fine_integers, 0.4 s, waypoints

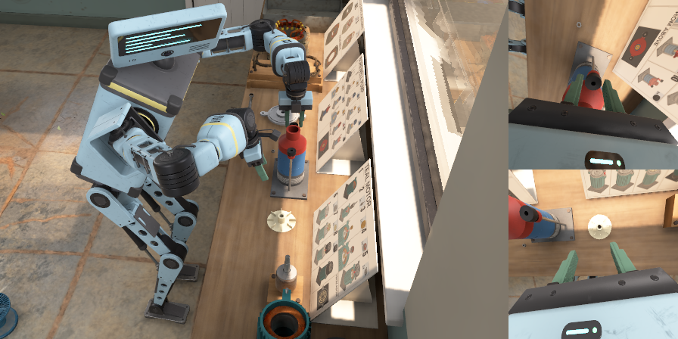R 444 -183 226, 33 8 -94, 18 -98 -2, 60. L 518 85 205, 0 0 -100, 99 15 0, 36. Base. Camera 581 -1389 1360, -10 72 -68, 99 13 0
44374,-18325,22649,-30367,-2782,-5209,5992,51802,8524,20453,20454,23804,-4,3611,0,0,0

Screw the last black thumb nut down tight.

44364,-18296,22650,-30367,-2782,-5204,5992,51813,8532,20394,23842,20432,-70,11,-5,-15,1
